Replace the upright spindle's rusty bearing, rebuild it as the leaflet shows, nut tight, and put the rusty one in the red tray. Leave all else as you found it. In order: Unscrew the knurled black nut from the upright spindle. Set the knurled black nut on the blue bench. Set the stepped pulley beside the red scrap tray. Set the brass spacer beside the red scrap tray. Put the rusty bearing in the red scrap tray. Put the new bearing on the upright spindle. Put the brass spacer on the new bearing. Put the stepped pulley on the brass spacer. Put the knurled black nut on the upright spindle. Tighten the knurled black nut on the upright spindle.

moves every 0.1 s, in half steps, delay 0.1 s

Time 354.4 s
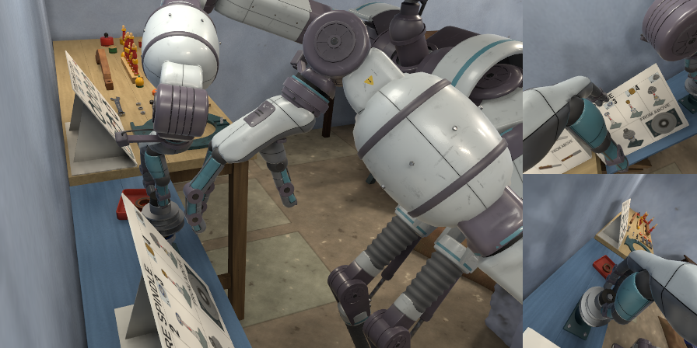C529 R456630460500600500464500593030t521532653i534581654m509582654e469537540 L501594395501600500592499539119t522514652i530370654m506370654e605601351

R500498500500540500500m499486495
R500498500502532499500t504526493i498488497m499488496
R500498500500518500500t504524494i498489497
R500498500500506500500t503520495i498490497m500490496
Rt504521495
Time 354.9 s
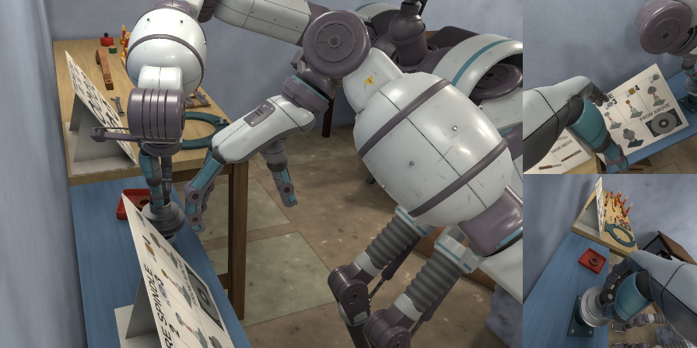C529 R456630460500600500491500600030t521532653i534581655m509582655e469540537 L501594395501600500592500539119t522514652i530370654m506370654e606601351

Rt504523494i498489497m500489496
R500498500500504500500t505529491i497486496m499486495
R500498500500522500500t505530491e500502494
R500498500500540500500
R500498500500546500500m500486494
R503496500500548500500
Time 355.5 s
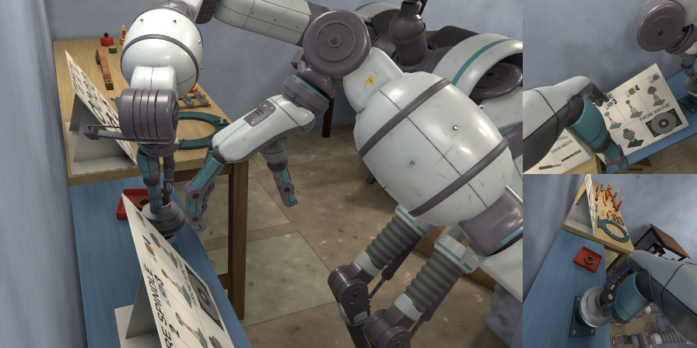C529 R456630460500600500505500600030t520532653i534581655m509583655e469541536 L501594395501600500592500539119t522514652i530370654m506370654e606601351

R503496500500548500500
R503496500500544500500
R503496500500528500500t510529491e500500503
hold
hold
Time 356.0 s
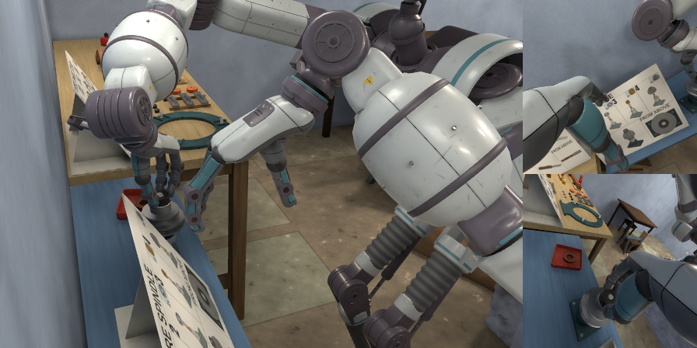C529 R456630460500600500541500591029t516532653i534580655m510583655e468544536 L501594395501600500592499539119t522514652i530370654m506370654e606601351

Rt512529492
R503496500500504500500
R504496499500512500500t513528492
R504496499500520500500
R502496499499526498500t513527492i497488496m499486495
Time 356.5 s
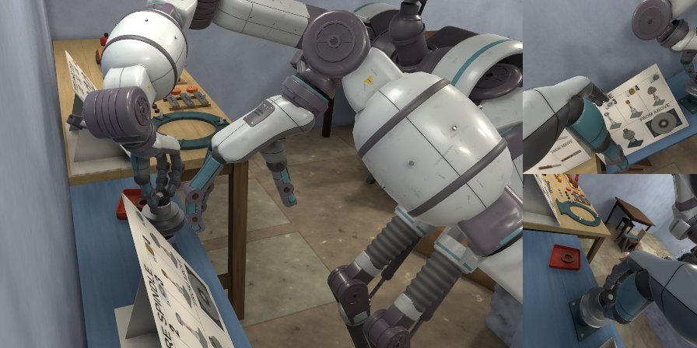C529 R456630460500600500544500590029t517532653i534580655m510583654e468544536 L501594395501600500592499539119t522514652i530370654m506370654e606601351

R502496499499526498500
R503496500500526500500t513526492
R504496499500524500500
R504496499500516500500t514527492
hold
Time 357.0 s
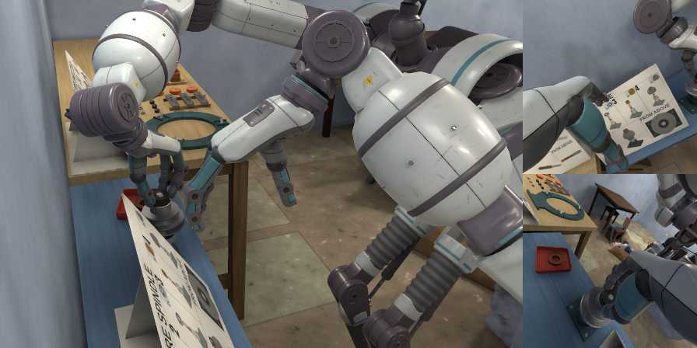C529 R456630461500600501561500579029t518532653i534580654m510583655e467545538 L501594396501600500592499539119t522514652i530370654m506370654e606601351

hold
R506496498499510498500
R506496498500516500500t515527492m498485494
R504496499500518500500
R506496498500518500500
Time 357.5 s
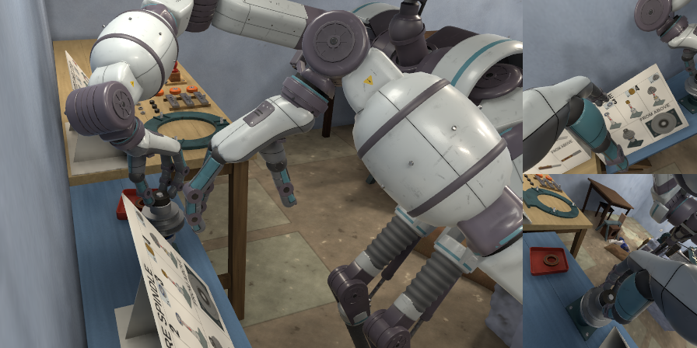C529 R456630461500600500566500575029t518532653i535579654m509583655e467546539 L501594396501600500592499539119t522514652i530370654m506370654e606601351

R506496498499518498500t517527492i497488496
R506496498499518498500
R506496498498514501500
hold
hold
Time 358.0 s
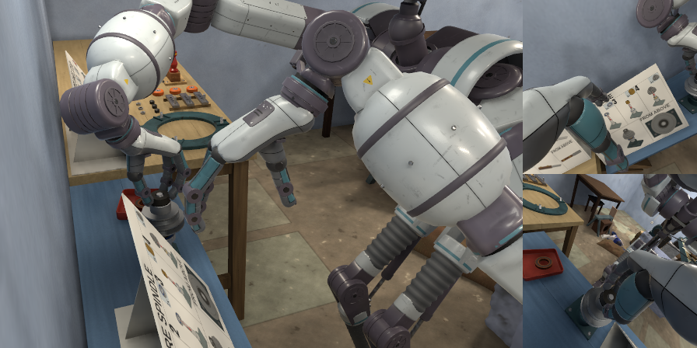C529 R456630461500600500574500568029t517532653i535579654m508583655e466546540 L500594396501600500592499539119t522514652i530370654m506370654e606601351

Rt508526492i496488496m500484494
Rt503519495i497491497m500488496
Rt501506499i499497499m500496499
R506494495t500499500i501500500m499500500
Ri500501500m500501500
R506496495t500500499
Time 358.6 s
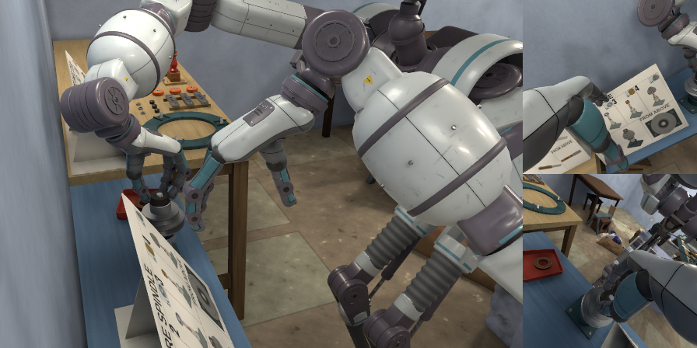C529 R456630461499600500575501566028t529533653i535579654m508584655e466546541 L501594396501600500592499539119t522514652i530370654m506370654e606601351

Rt499500500i499500500m500501500
Rt499498500i499501500m500503500
Rt497494500i499507499m500506500
R502498499t493489500i499513499m501509500
R500486500t493488499i499516499m501510499
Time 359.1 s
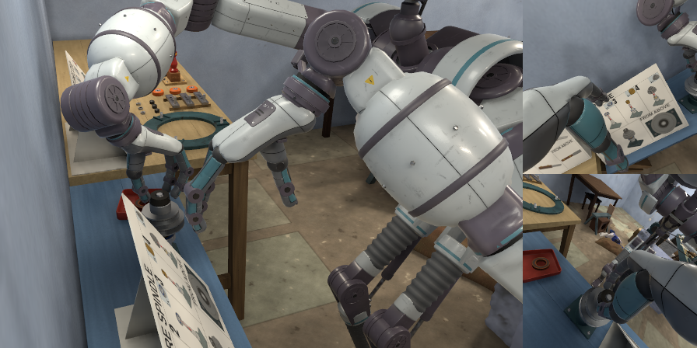C529 R456629460500600500576500566036t529529653i535584655m508588655e466546541 L501594395501600500592500539119t522514652i530370654m506370654e606601351

R501468502500498500500t495491500i499511500m501509499
R501448504500492500500t498496500i499504501m500505500e508468503
R505436512500484500500e511458506
R511432525500476500500e515446517
R519438539502468499500t499500500e521432524
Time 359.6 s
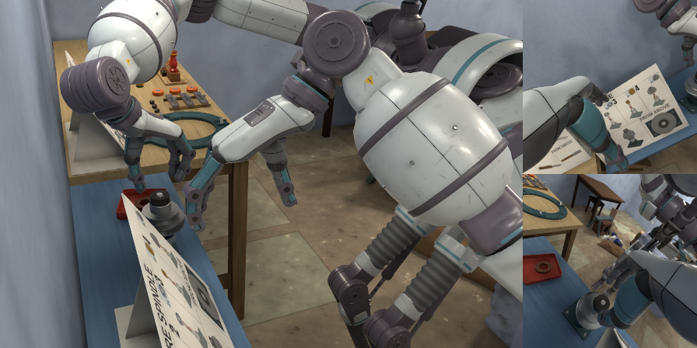C529 R457620461499600500572501570061t522517653i533599655m509599655e468540542 L501594395501600500592500539119t522514652i530370654m506370654e606601351

R523444554502466499500e522430540
R527454564502464499500e516442552
R527466567500464500500e509462562
R526472563500466500500
R521482551502472499500
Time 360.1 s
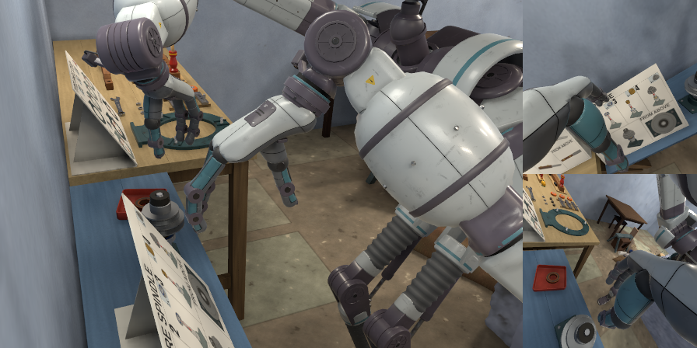C529 R463606475500600499547501588061t521517653i533599655m509599655e472525554 L501594395501600500592500539119t522514652i530370654m506370654e606601351

R515486535503480500500
R506494516503490500500
R501498504502496499500
hold
hold
